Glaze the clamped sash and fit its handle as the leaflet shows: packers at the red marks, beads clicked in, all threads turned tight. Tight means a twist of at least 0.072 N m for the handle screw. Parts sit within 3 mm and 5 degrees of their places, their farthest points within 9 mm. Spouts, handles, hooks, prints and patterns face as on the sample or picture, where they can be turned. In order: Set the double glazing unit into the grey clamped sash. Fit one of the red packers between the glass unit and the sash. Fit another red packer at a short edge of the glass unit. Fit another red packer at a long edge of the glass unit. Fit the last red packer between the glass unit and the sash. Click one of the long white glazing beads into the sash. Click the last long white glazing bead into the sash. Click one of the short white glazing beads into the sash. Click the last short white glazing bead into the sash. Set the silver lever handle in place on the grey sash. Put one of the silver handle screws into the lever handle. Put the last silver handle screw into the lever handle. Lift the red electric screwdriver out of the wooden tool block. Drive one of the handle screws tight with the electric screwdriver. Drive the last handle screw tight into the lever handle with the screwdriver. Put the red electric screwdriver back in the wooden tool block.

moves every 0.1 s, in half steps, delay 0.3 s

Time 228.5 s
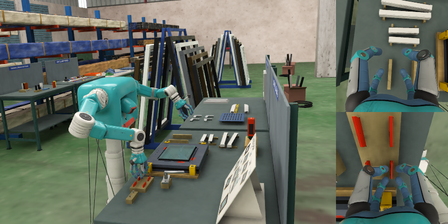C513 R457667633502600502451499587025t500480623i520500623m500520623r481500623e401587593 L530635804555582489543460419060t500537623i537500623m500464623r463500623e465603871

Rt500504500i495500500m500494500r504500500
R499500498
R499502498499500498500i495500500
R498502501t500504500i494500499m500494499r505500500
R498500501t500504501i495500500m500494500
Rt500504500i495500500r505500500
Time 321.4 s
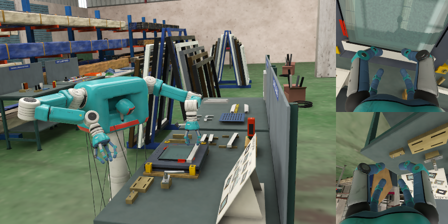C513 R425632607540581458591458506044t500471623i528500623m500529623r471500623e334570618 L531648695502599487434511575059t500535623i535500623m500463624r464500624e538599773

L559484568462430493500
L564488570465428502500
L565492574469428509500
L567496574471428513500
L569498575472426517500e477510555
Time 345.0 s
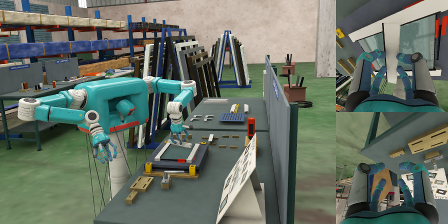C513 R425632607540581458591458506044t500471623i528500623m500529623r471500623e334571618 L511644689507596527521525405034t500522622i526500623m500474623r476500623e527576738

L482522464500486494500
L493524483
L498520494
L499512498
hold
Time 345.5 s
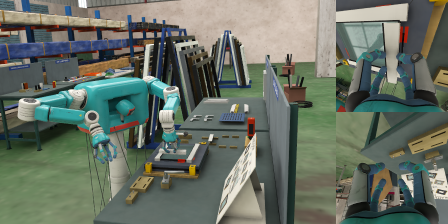C513 R425632607540581458591458506044t500471623i528500623m500529623r471500623e334571618 L500648665508594533550525417034t500522622i526500623m500474623r476500623e501582718

L499500503
hold
hold
L500496500500498500500
hold
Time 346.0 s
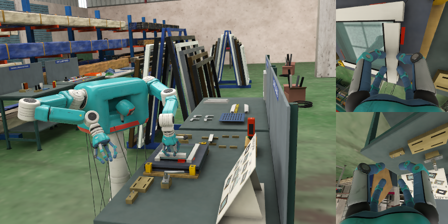C513 R425632607540581458591458506044t500471623i528500623m500529623r471500623e334571618 L500652664508594533550525417034t500522622i526500623m500474623r476500623e499584717

hold
L502500499
L503502497499500498500
L503506497499500496500
L500506500498500494500
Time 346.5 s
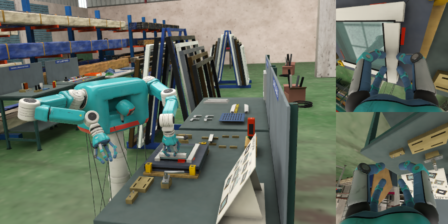C513 R425632607540581458591458506044t500471623i528500623m500529623r471500623e334571618 L500652664507594533551525418034t500522622i526500623m500474623r476500623e499584717

L499506503
L498504501
L494502502499500498500
L492498502
L497500503501500502500
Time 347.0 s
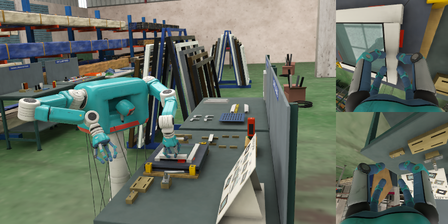C513 R425632607540581458591458506044t500471623i528500623m500529623r471500623e334571618 L501654664510594533552523418034t500522622i526500623m500474623r476500623e497585716

L499502503502500506500
L499504503502500506500
L499506503501500504500
L501508502
L500508500
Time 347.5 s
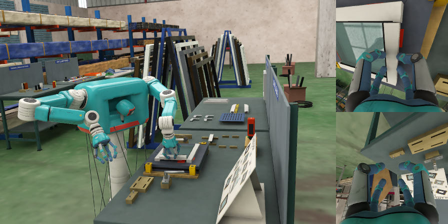C513 R425632607540581458591458506044t500471623i528500623m500529623r471500623e334571618 L501655664509594533552524418034t500522622i526500623m500474623r476500623e497586716

L500504500
L499502503
L499504504
L501506504
hold
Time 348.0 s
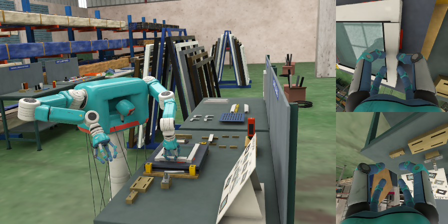C513 R425632607540581458591458506044t500471623i528500623m500529623r471500623e334571618 L501657664507594533551525418034t500521622i526500623m500474623r476500622e495587716

hold
hold
L499500503
L499494503
L499492503
L499490503
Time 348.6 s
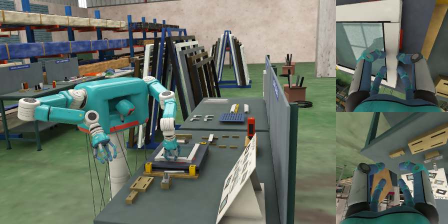C513 R425632607540581458591458506044t500471623i528500623m500529623r471500623e334571618 L501658664507594532551524418034t500521622i526500624m500474623r476500622e496588716

L499488503
hold
hold
hold
L500498500506502498500
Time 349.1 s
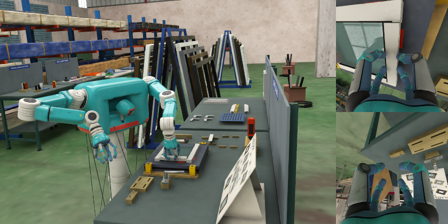C513 R425632607540581458591458506044t500471623i528500623m500529623r471500623e334571618 L501656664507594533551525418034t500521622i526500624m500474623r476500622e496587716

L500500500508502498500
L498500501505500496500
L498498501
hold
hold
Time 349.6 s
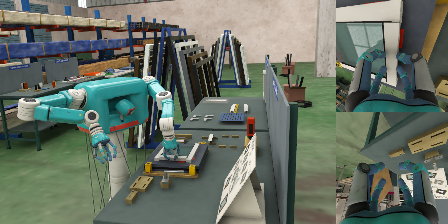C513 R425632607540581458591458506044t500471623i528500623m500529623r471500623e334571618 L501656664508593536551527418034t500521622i526500624m500474623r476500622e492588715

hold
L501496502494500502500
L499496504489502504500
L499500504490500503500
L499502504
L498504501
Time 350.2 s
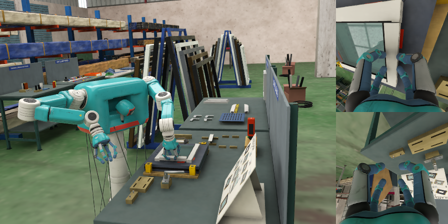C513 R425632607540581458591458506044t500471623i528500623m500529623r471500623e334571618 L501657664509593537551527418034t500521622i526500624m500474623r476500622e492587715

L499504503
hold
L499504504
hold
hold
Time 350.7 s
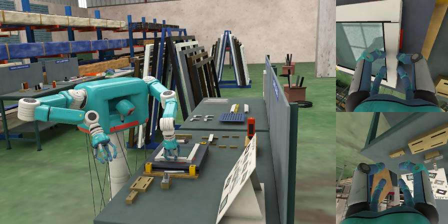C513 R425632607540581458591458506044t500471623i528500623m500529623r471500623e334571618 L501658664508595531551523417034t500521622i526500624m500474623r476500622e498587717

L500498500500500500500
hold
hold
L499498503
L500496500500500500500
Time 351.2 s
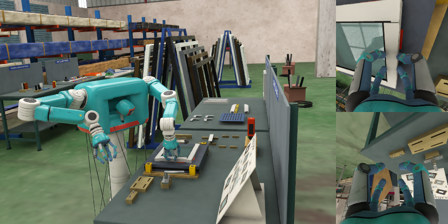C513 R425632607540581458591458506044t500471623i528500623m500529623r471500623e334571618 L501658664507595530551523417034t500521622i526500624m500474623r476500622e499587717

hold
hold
hold
hold
hold
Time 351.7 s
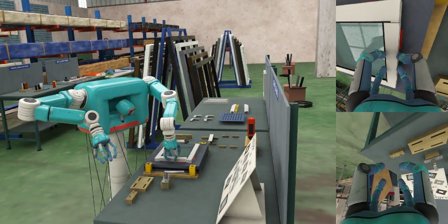C513 R425632607540581458591458506044t500471623i528500623m500529623r471500623e334571618 L501658664507595530551523417034t500521622i526500624m500474623r476500622e499587717

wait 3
L499498503t500482490i470500483m500529483r527500485
L499502504502500499500t500491495i482500491m500518491r516500493
Lt500504500i498500498m500502498r499500500
Lt500510501i506500499m500494499r492500501
L499500503502502499500t500511502i507500500r491500502
Lt500510501i507500500m500493500r491500501
Lt500503501i503500501m500497501r496500501
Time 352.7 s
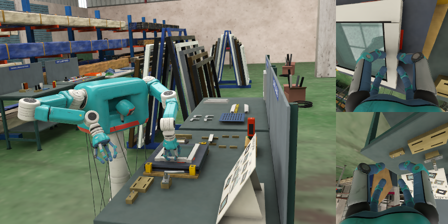C513 R425632607540581458591458506044t500471623i528500623m500529623r471500623e334571618 L501658664507595531551523417036t500523622i526500623m500474623r476500622e499587717

Li501500500r499500500
L498496501t500498500r501500500
L498494501i499500500
L498488501
L499480503
L500478506496500499500
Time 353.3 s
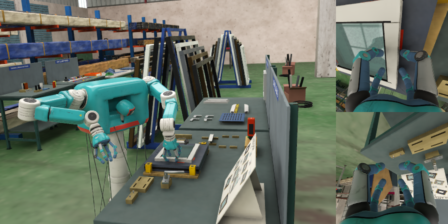C513 R425632607540581458591458506044t500471623i528500623m500529623r471500623e334571618 L501658664508594532550524417051t500532623i532500623m500468623r467500623e498587717

L502480514489498504500
L507488521481498506500
L508496527475500508500
L504502526478500509500
L500506515
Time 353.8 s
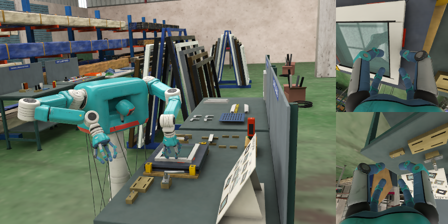C513 R425632607540581458591458506044t500471623i528500623m500529623r471500623e334571618 L501654666506596527551520416050t500532623i532500623m500468623r468500623e504584720

L497510505
L498512501500500500500
L498512501
L499518503
L499522503
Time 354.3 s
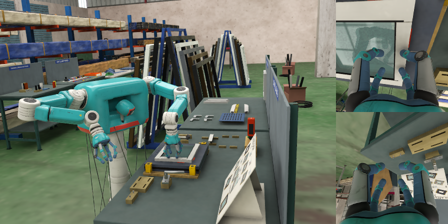C513 R425632607540581458591458506044t500471623i528500623m500529623r471500623e334571618 L502656670502599515550512414050t500531623i532500623m500468623r468500623e517584729

L499526503t500502501
L499526503
L499526504r499500502
Lt500503502
Lr498500503
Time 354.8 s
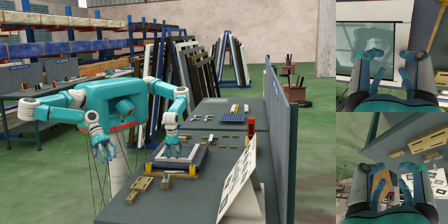C513 R425632607541581458591458507044t500471623i528500623m500529623r471500623e334571618 L502657669502599512551509414049t500530622i532500623m500468623r469500622e517584730

Lt500504502
L499522503t500509502i504500500m500497500r494500503
L499520503t500510502r493500503
L499512503504502501500t500511502r492500503
L499498503502500499500t500512502r491500503
L499484504499502498500t500512502r490500503
L503468510493504498500r490500502
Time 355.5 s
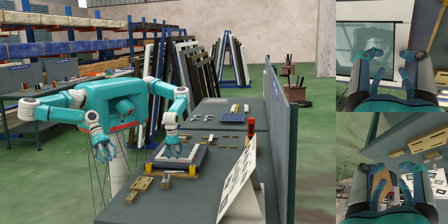C513 R425632607541581458591458507044t500471623i528500623m500529623r471500623e334571618 L502657669502599512551510414050t500530622i534500623m500466623r469500622e518585730

L511458522481508493500t500498500r498500500
L521458540465514488500t500494499r503500498
L529466558455522483500r505500498
L536472575451528477500t500496499
L541476586454532472500
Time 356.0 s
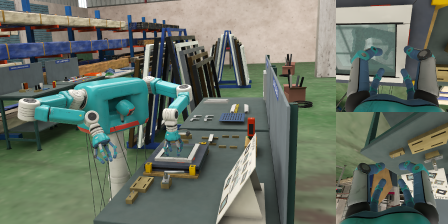C513 R425632607540581458591458506044t500471623i528500623m500529623r471500623e334571618 L503651671505600505548502412063t500542624i535500623m500465623r460500625e523581735

L547476597463534468500
L555478602476536463500
L565484601494536460500
L575490600509536462500e507460611
L580496597523534466500e499450597
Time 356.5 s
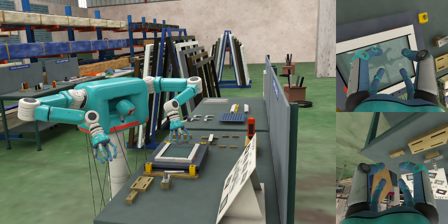C513 R425632607540581458591458506044t500471623i528500623m500529623r471500623e334571618 L515644690522590462520458411057t500536623i535500623m500465623r465500623e541574767

L582498594530532470500
L577498600537530476500
L572496605540530479500
L567498609540532481500
L562500611539532484500
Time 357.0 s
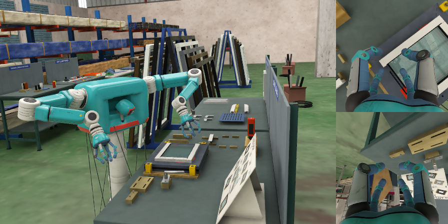C513 R425633607540581458591458506044t500471623i528500623m500529623r471500623e334571618 L535642717536584461476467408057t500535623i535500623m500465623r465500623e543564796

L558504612537532484500
L552512614536532487500
L544522614535534499500
L539532612536534514500
L538540603534534529500
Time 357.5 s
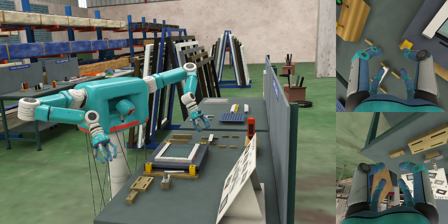C513 R425632607540581458591458506044t500471623i528500623m500529623r471500623e334571618 L551642744541589478450501413057t500535623i535500623m500465623r465500623e535556818

L537544587528532537500
L535546565518526536500
L528546542509520531500e522510468
L517542520506512519500
L508534506
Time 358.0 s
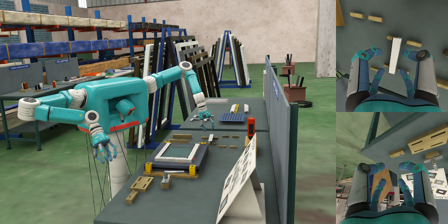C513 R425632607540581458591458507044t500471623i528500623m500529623r471500623e334571618 L562652775522598497423515438057t500535623i536500623m500465623r465500623e529555829

L501526504
L501514502
hold
L499500498
hold
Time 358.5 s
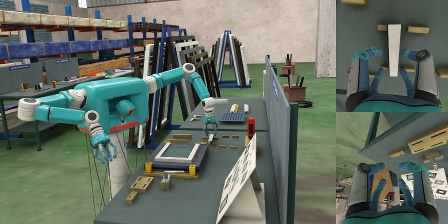C513 R425632607540581458591458506044t500471623i528500623m500529623r471500623e334571618 L566663781507600500416506446057t500535623i536500623m500465623r465500623e533558823

hold
L497502505
L495510506
L495516506
L497518505
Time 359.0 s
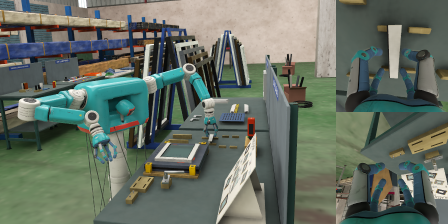C513 R425632607540581458591458506044t500471623i528500623m500529623r471500623e334571618 L567664781507600500416506446057t500535623i536500623m500465623r465500623e534558822

L499514503
L498510501
hold
hold
hold
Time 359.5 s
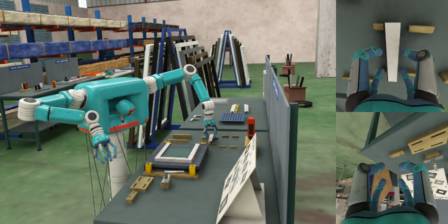C513 R425632607540581458591458506044t500471623i528500623m500529623r471500623e334571618 L566667782507600500416506446057t500535623i536500623m500465623r465500623e534560821

Lt500495500i495500500m500506500r505500500
hold
Lt500495500i495500500r505500500
Lt500495500i495500500m500506500r505500500
Lt500495500i495500500m500506500r505500500
Lt500495500i495500500m500506500r505500500
